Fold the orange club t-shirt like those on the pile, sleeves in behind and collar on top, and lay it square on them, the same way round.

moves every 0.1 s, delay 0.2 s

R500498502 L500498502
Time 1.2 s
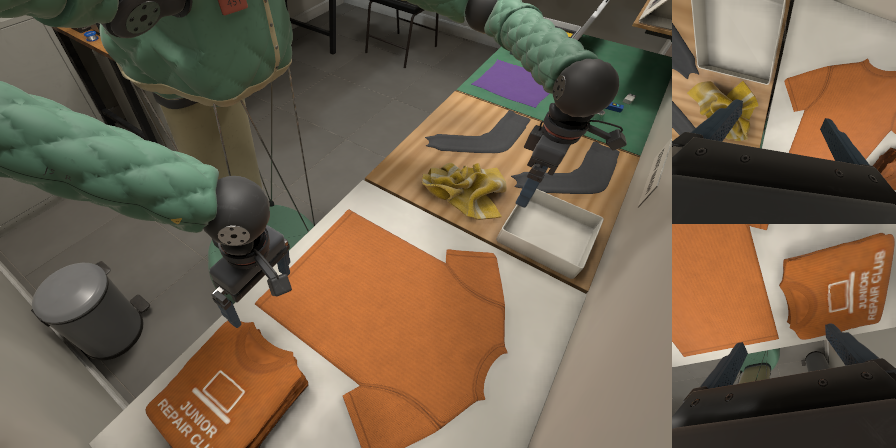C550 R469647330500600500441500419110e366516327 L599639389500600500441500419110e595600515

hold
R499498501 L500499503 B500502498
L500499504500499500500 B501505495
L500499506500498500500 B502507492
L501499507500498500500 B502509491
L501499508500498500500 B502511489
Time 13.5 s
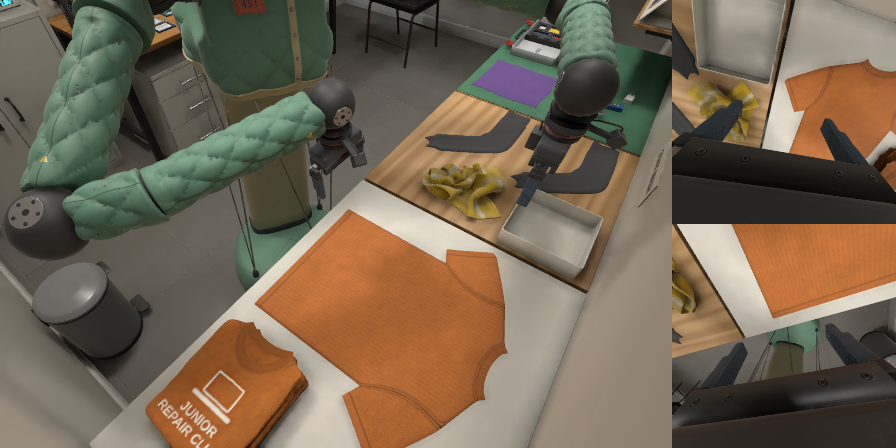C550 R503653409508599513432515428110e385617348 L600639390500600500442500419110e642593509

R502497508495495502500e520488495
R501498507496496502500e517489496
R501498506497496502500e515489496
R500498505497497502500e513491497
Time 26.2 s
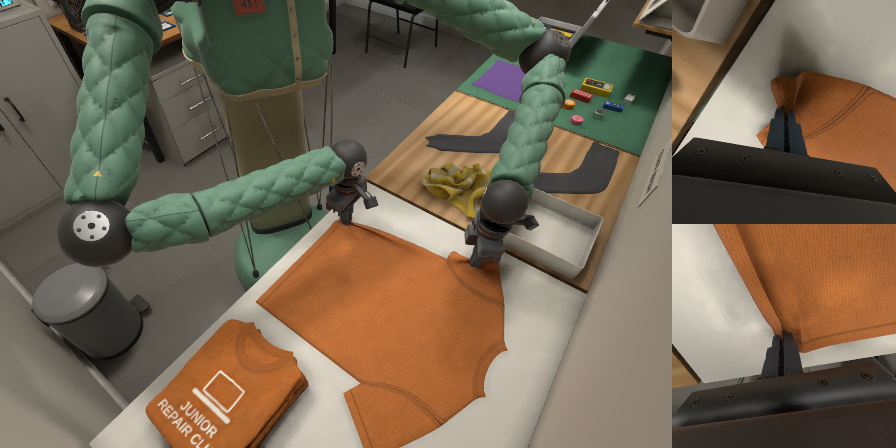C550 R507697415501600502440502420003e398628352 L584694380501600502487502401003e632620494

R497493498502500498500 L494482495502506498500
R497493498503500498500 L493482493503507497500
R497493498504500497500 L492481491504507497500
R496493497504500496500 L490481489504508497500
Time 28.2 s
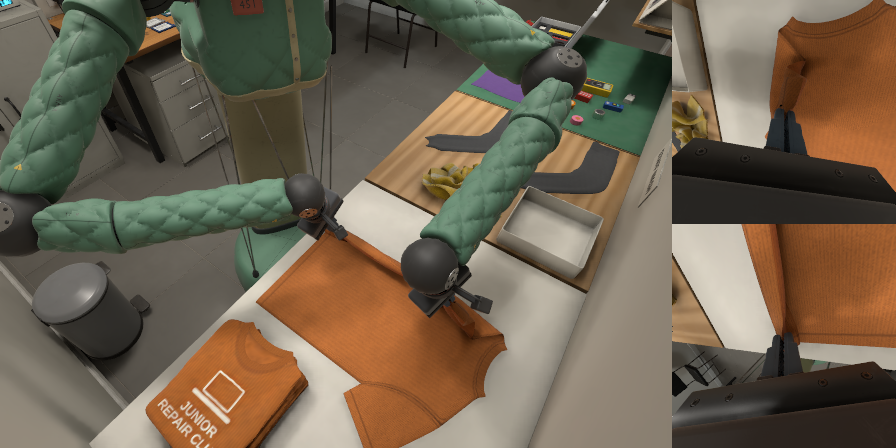C550 R498690403527589537447546429003e362626356 L557678345539590522429544446003e609602435

R498503499503500497500 L492514491503508497500
R498503499503500498500 L493514493503507498500
R498503499503500498500 L496513495502506498500
R499502500502500498500 L496513497502505498500
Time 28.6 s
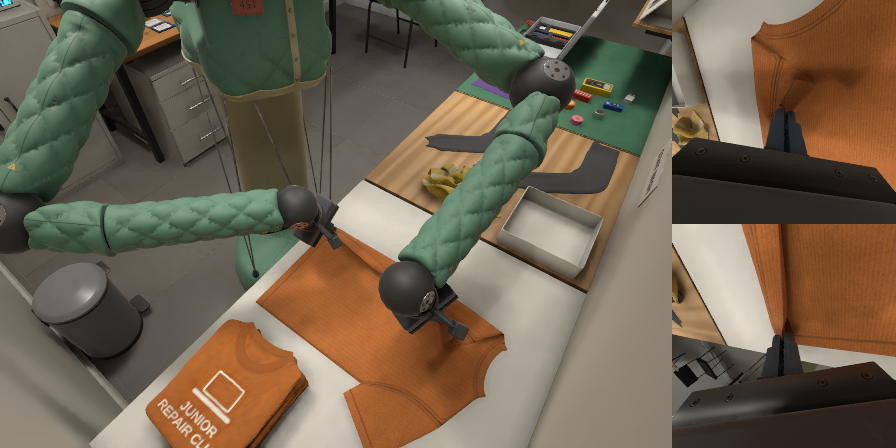C550 R497692402532585542449552432003e357627358 L553685339545586522425550458003e602604427

R500502501502500498500 L498511498502505499500
R500502501e502500500 L498509499501504499500
R500502501501500499500 L499509500501503499500
R500501501501500499500 L500508501501502499500
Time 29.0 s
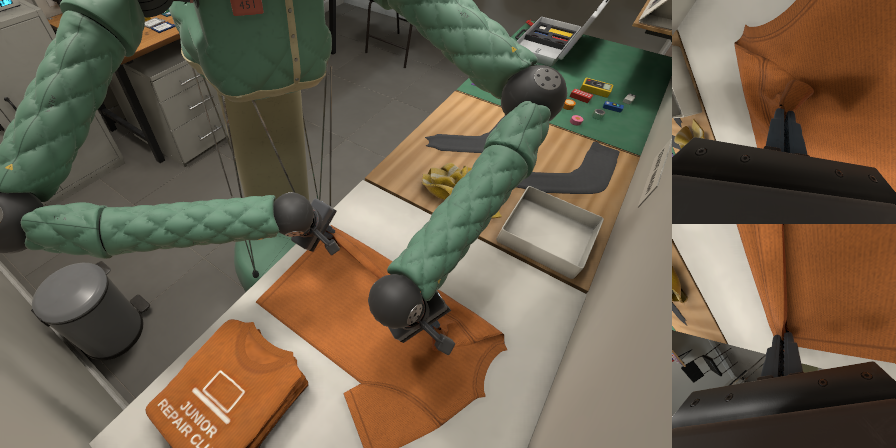C550 R496693401534583545451556434003e355628359 L552690337549585521423553465003e597606424

R500501501 L501506501501502500500
hold
L500500501
R501499502
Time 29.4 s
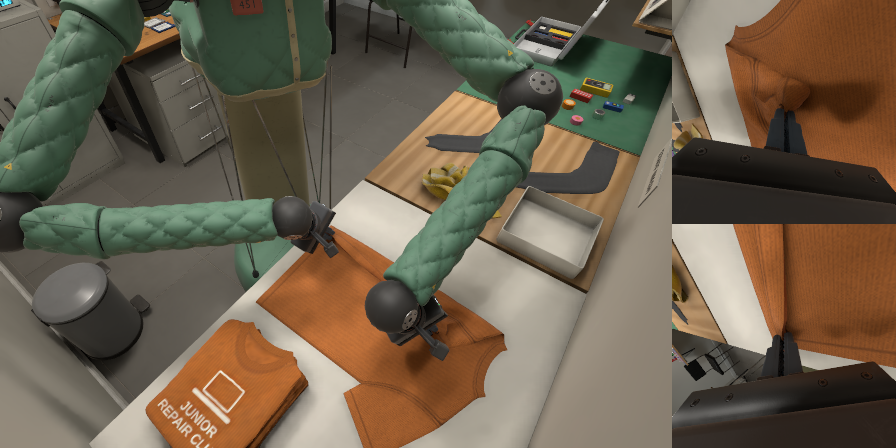C550 R496694401535582546451557434003e354628360 L551694337550584521422554468003e596608423

hold
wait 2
R501499502 L501498502
R502499502 L501497502
hold
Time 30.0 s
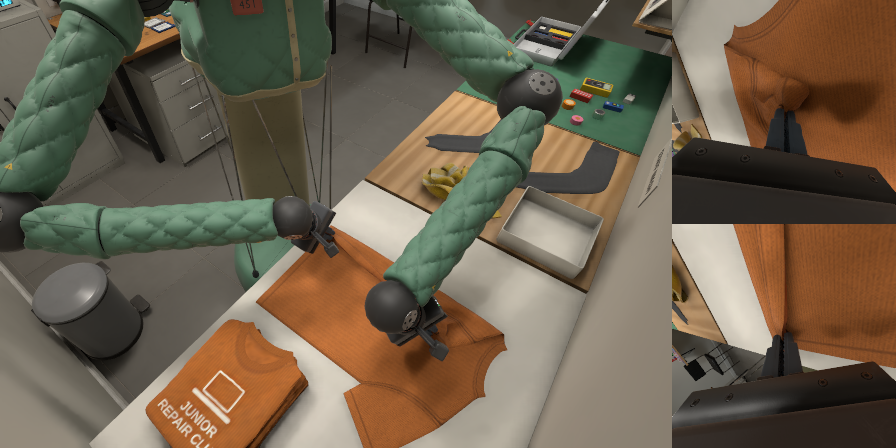C550 R496694401535582546451557434003e354628360 L551694337550584520422554468003e595608423

L500498502
hold
hold
R501498502501500500510 L501498501500500500510
R501496502500500500518 L502497502500500500519
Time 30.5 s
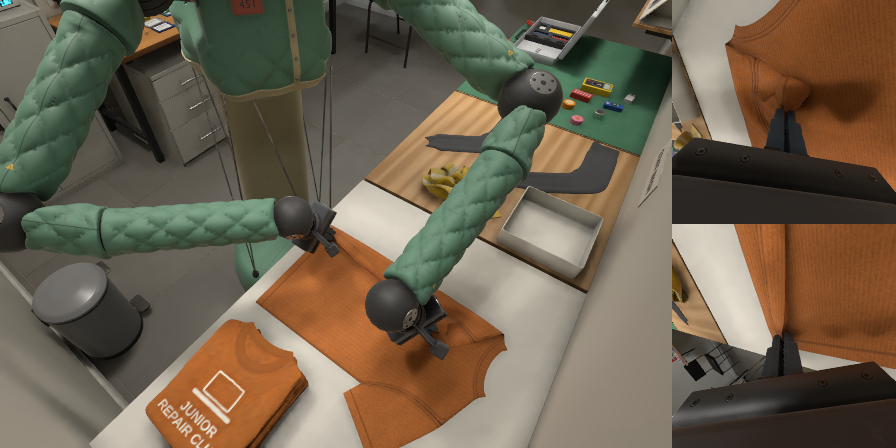C550 R497694401535582546451557434003e355628360 L551694337550584520422554468003e596608423

R501496503 L503496502
R502496503500500500511 L503495502500500500512
R502496503 L502495502
R501495502 L501496502
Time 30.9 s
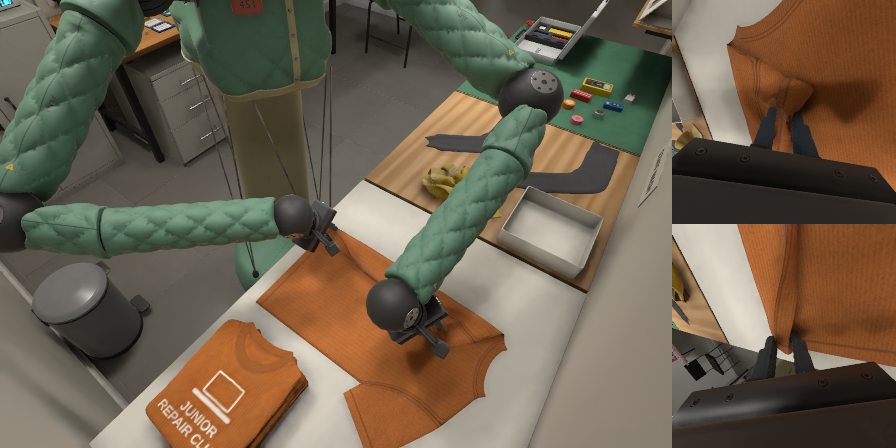C550 R497693401535582546451557434021e355628359 L552693338550584520422554468022e596607424

R498497498498500502500 L497497500499500501500e494499494
R494498493496500503500 L491497497499500503500
R491497489495500503500 L486496495498500504500
R490496488495500504503 L485496495498500505504
